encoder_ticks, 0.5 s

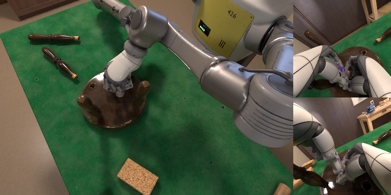R joints 62 49 -52 132 -156 73 -42, 573 14 57, 35 81 -47, 92 -40 0, 5, tips 17 36 121, 19 67 124, 7 49 68, -11 47 60. L joints 106 44 -89 127 70 -88 118, 571 10 84, 0 0 -100, -98 -20 0, 3, tips 18 -37 122, 19 -64 123, 7 -49 68, -11 -46 60. Torso joints 579. Camera 698 327 640, -29 -37 -88, -83 56 4
2752,2604,1457,3545,272,2877,1571,5,17,36,121,19,67,124,7,49,68,-11,47,60,3260,2553,1038,3492,2840,1052,3393,3,18,-37,122,19,-64,123,7,-49,68,-11,-46,60,579

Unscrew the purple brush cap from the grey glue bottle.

2752,2601,1457,3544,270,2884,1574,0,22,66,107,25,37,104,7,49,68,-11,47,60,3277,2524,1034,3470,2889,1002,3488,0,20,-68,106,25,-36,103,7,-49,68,-11,-46,60,579
